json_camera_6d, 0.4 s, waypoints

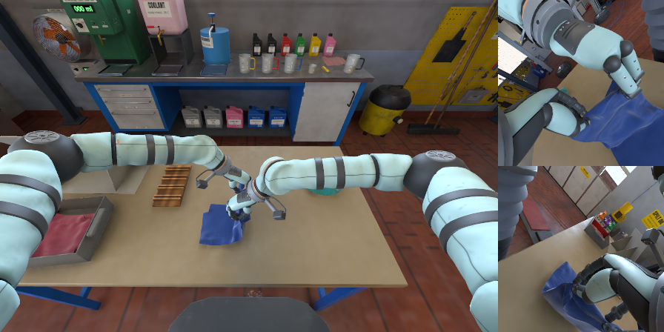R -27 152 564, 0 69 73, -100 0 0, 0, tips 14 37 102, 17 49 105, 4 48 105. L -27 89 625, 0 69 72, -100 0 0, 0, tips 15 -38 102, 18 -50 105, 4 -49 104. Base. Head 0 45. Camera 1504, 0 -69 -72
{"right": {"position": [-0.027, 0.152, 0.564], "rotation": [0.005, 0.728, -0.685, -1.000, 0.004, -0.003], "gripper": 0.000, "thumb": [0.014, 0.037, 0.102], "index": [0.017, 0.049, 0.105], "middle": [0.004, 0.048, 0.105]}, "left": {"position": [-0.027, 0.089, 0.625], "rotation": [0.002, 0.721, -0.693, -1.000, -0.001, -0.004], "gripper": 0.000, "thumb": [0.015, -0.038, 0.102], "index": [0.018, -0.050, 0.105], "middle": [0.004, -0.049, 0.104]}, "base": [0.000, 0.000, 0.000], "head": [0.002, 0.785]}

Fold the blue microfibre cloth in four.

{"right": {"position": [0.010, 0.183, 0.593], "rotation": [0.004, 0.728, -0.686, -1.000, 0.006, 0.000], "gripper": 0.000, "thumb": [0.018, 0.066, 0.084], "index": [0.016, 0.026, 0.093], "middle": [0.004, 0.037, 0.099]}, "left": {"position": [0.009, 0.119, 0.654], "rotation": [0.003, 0.723, -0.691, -1.000, 0.001, -0.003], "gripper": 0.000, "thumb": [0.018, -0.066, 0.084], "index": [0.016, -0.027, 0.093], "middle": [0.004, -0.038, 0.099]}, "base": [0.000, 0.000, 0.000], "head": [0.001, 0.785]}
